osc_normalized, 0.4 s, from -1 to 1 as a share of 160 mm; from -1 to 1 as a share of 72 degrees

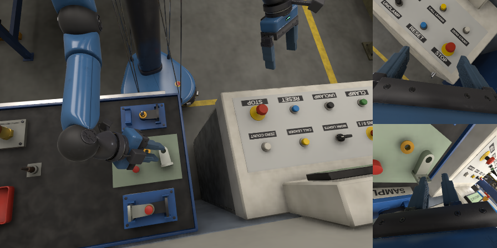R 628 -197 87, 22 62 -75, -55 71 44, 28. L 511 244 193, 61 22 -76, 34 -94 0, 94. Base. Camera 721 -206 676, -23 20 -95, 39 92 10

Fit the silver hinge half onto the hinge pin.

[0.183, -0.009, -0.020, -0.073, -0.248, 0.406, 0.41, 0.000, 0.000, 0.000, 0.000, 0.000, 0.000, -1.00, 0.000, 0.000, 0.000]
